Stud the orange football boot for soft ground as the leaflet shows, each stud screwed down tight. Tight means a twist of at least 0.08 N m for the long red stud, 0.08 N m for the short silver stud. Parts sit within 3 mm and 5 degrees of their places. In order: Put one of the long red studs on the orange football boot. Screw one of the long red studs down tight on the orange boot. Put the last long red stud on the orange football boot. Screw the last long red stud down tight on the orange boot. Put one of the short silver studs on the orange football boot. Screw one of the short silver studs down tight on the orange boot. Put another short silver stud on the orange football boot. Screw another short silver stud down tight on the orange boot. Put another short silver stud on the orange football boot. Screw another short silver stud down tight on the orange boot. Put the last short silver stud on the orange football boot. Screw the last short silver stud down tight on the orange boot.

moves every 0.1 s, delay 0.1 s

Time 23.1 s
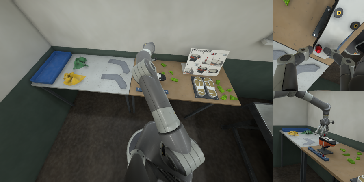C561 R527689417500600500555500416029t500473676i530626656m500525678r470626655e514585325

R500499500500448500500
R500499500500448500500
R501500500500448500500
R500500500500448500500
R500500500500449500500
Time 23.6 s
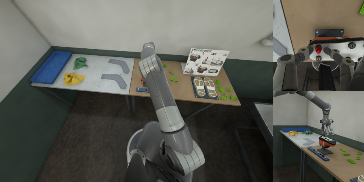C561 R527689417500600500600500503028t500473676i530626656m500525678r470626655e522580327

R500499500499449500500
R500499500499448500500
R500500500500448501500
R500500500500449501500
R500499500500449500500e510498502
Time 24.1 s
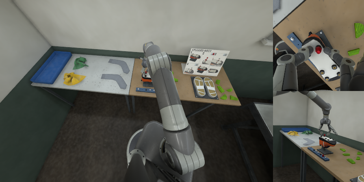C561 R527689417500600500550500586028t500473676i530626656m500525678r470626655e530578328

R500500500500448500500
R500501499500448500500
R501500500500448500500
R500500499500448500500t500498501
R500500500500448500500t500499500
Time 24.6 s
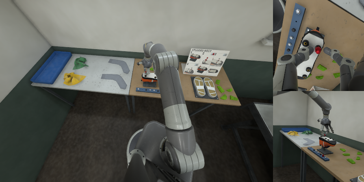C561 R527689418500600500453500588028t500474676i530626656m500525678r470626655e537577329

R500500500500449500500
R500500499500449500500
R500500499500448500500
R500500500500448500500
R500500500500448500500
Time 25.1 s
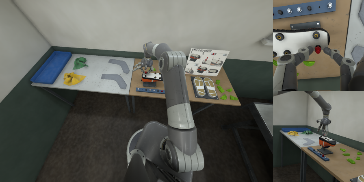C561 R526689417500600500400500506029t500473676i530626656m500525678r470626655e544577330

R500500500500448500500
R501500499500452500500
R501500499500471500500
hold
hold
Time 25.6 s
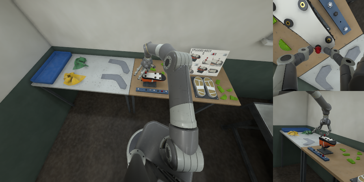C561 R527689417500600500424500435029t500473676i530626656m500525678r470626655e549578331

hold
R500499500t500510499m500492498
R500499500500500500500t500511498m500491497
Rt500511498m500491497
R500500500t500511498m500492498
